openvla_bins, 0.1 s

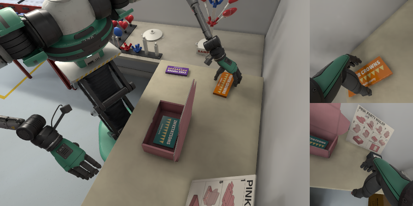R -234 207 661, 21 52 83, 77 43 -47, 73, tips 15 3 124, 21 91 125, 4 91 125, -13 91 122, -28 93 108. L 374 -116 969, 11 61 78, -87 -33 38, 91, tips 15 5 124, 21 -101 125, 4 -101 125, -13 -102 122, -27 -97 106. Base. Camera 773, -11 -60 -79

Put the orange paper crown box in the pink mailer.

128 128 128 128 128 128 194 128 128 128 128 128 128 128 128 128 128 128 128 128 128 128 129 131 132 128 128 128 223 128 124 128 128 129 129 128 128 128 128 129 128 128 128 128 128 128 128
